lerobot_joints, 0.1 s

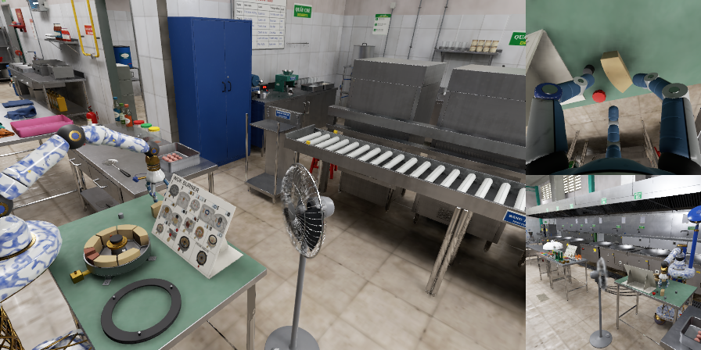R joints 0 57 -22 64 21 62 -52, 645 -120 111, 0 0 -100, 87 49 0, 63, tips 0 -39 146, 35 20 146, -34 20 147. Torso joints 592. Base. Camera -287 -1165 880, 81 40 -44, 45 -89 3
{"j1.pos": 0.2, "j2.pos": 57.5, "j3.pos": -22.2, "j4.pos": 64.3, "j5.pos": 21.0, "j6.pos": 61.9, "j7.pos": -52.2, "grip.pos": 45, "thumb_x.pos": 0.0, "thumb_y.pos": -39.4, "thumb_z.pos": 146.2, "index_x.pos": 34.7, "index_y.pos": 20.1, "index_z.pos": 146.5, "middle_x.pos": -34.2, "middle_y.pos": 20.1, "middle_z.pos": 146.8, "t1.pos": 592.3, "forward.pos": 0.0, "left.pos": 0.0, "turn_left.pos": 0.0}

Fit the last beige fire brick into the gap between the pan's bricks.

{"j1.pos": 0.2, "j2.pos": 57.5, "j3.pos": -22.0, "j4.pos": 65.0, "j5.pos": 21.2, "j6.pos": 60.8, "j7.pos": -52.5, "grip.pos": 45, "thumb_x.pos": 0.0, "thumb_y.pos": -39.6, "thumb_z.pos": 146.2, "index_x.pos": 34.9, "index_y.pos": 20.2, "index_z.pos": 146.5, "middle_x.pos": -34.3, "middle_y.pos": 20.2, "middle_z.pos": 146.8, "t1.pos": 592.3, "forward.pos": 0.0, "left.pos": -0.1, "turn_left.pos": 0.0}
